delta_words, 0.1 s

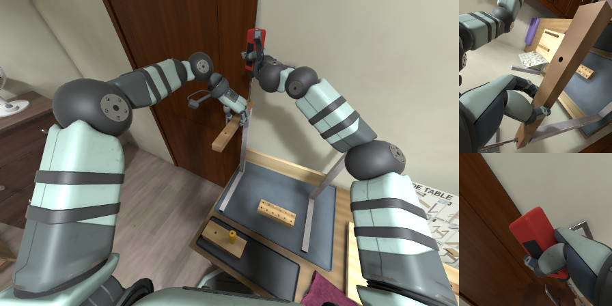R 54 161 591, -69 10 71, 71 -4 70, 6, tips 17 28 100, 18 50 102, 4 43 101, -10 50 101. L 27 325 446, 13 95 27, -91 1 42, 23, tips 14 -19 104, 21 -54 105, 7 -54 105, -8 -36 47. Base. Head 6 48. Camera 823, 0 74 67, 100 0 0

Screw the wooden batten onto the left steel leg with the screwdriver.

R down 4 tipaway 0 close 6t504534481i498479491m499497499r500494498 L up 1 tipaway 0 close 15t506452471i495526487m497524487r500500500 B500500500
